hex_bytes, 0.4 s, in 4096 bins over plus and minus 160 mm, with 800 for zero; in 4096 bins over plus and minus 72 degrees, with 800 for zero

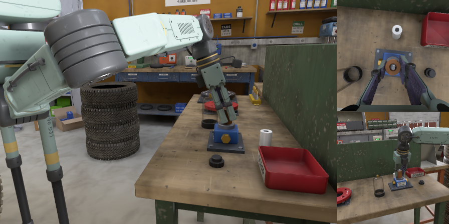R 164 186 644, 35 94 -5, -13 0 -99, 31. Camera 1157, -1 27 96, 100 2 0

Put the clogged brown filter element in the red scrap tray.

83480377A800800800C59
